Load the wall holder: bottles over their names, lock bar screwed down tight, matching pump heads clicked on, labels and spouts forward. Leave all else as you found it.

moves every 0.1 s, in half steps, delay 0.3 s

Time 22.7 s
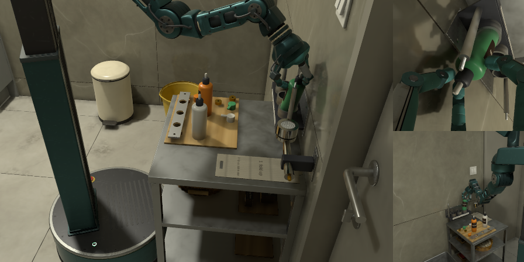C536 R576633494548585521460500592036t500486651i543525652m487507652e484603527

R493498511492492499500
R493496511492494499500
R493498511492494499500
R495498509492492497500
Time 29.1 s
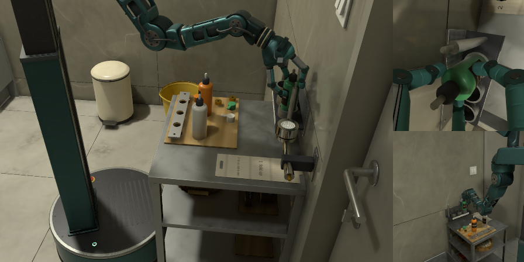C536 R572643501548587487427548548045t500471652i527515652m472516652e471619539

Rt500498500i502501500m498501500
Rt500496500i503502500m497502500
hold
Rt500497500m499500500
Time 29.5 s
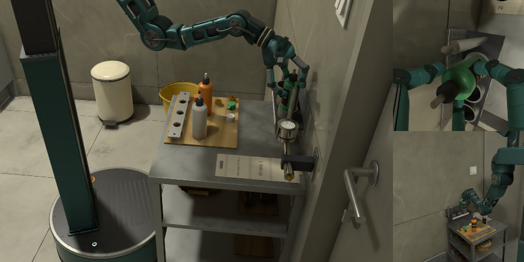C536 R572643501548587486427548548050t500469652i529517652m470517652e471619539

Rt500497500
R500498500
R500482500
R496460500
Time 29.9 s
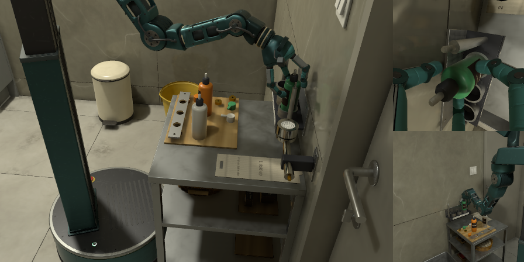C536 R572643501548586486427548548056t500465652i531518652m467519653e471619539

R478448504504508498500
R455444508508520495500
R421446513511532491500
R395448520515542489500
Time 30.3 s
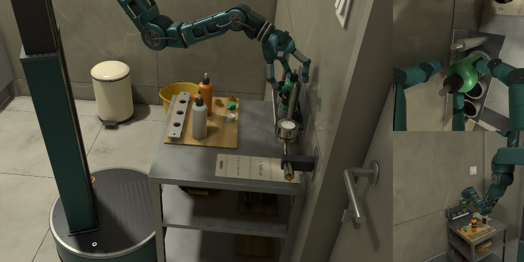C536 R571638501548586486427548549057t500463652i532518652m468519653e472618539

R383460533521548488500i501500500
R382472545523548490500
R385488559526546494500
R388502567528544495500
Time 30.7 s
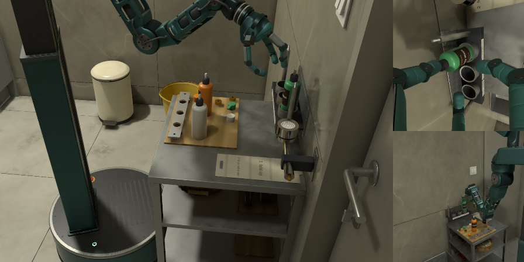C536 R556627503551584483443548566057t500463652i532518652m468519653e465624543

R394524570528544495500
R402546567528546495500
R413564560528544497500
R426572551526538500500
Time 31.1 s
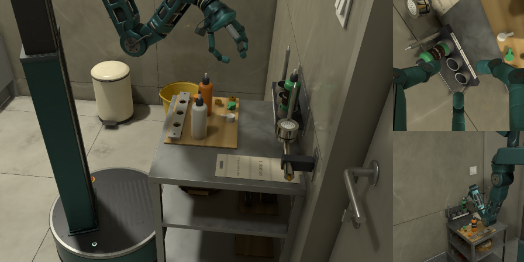C536 R528624517551584481477535591058t500463652i532519652m468519653e452630551

R449560535518528500500
R470540519510518501500
R487520509506508501500
hold
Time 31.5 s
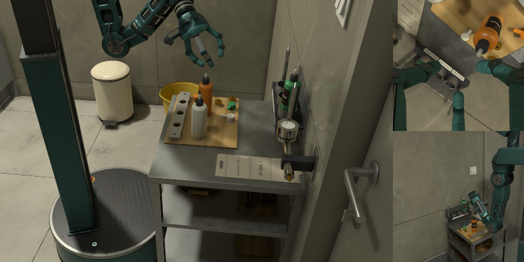C536 R511637530548586482507517598058t500463652i532519652m468519653e436633557

hold
R500500500
R500504500t500496500i503502500m497502500
R500518500
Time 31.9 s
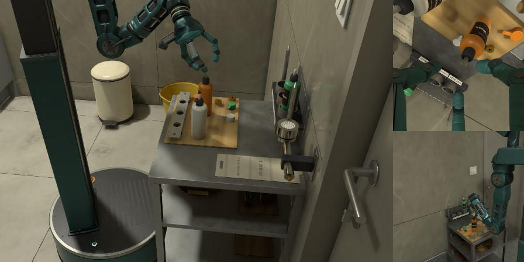C536 R508641531547587483512513598058t500463652i532519652m468519653e431634557

R500534502
R500556502
R500574502
R500572500502502498500
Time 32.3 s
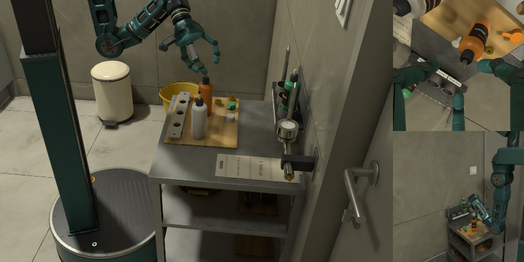C536 R508643531546587483512513598063t500460652i534520652m466520653e430634557

R500558500
R498540500500500500500
R498526500
R500514500
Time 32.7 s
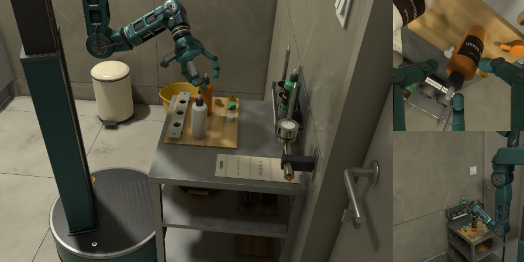C536 R508658531547587483513513598065t500459652i535520652m465520653e423634556

hold
hold
hold
Rt500504500i496498500m504497500
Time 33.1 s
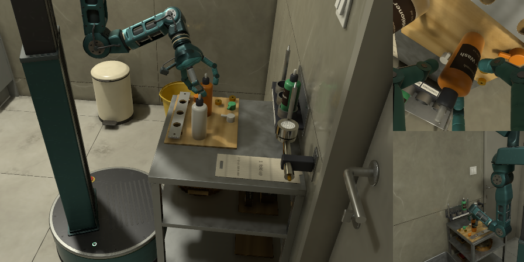C536 R508663532547587483513513598065t500459652i535520652m465520653e420634556

hold
Rt500504500i496498500m504497500
Rt500504500i496498500m504497500
Rt500504500i496498500m504497500
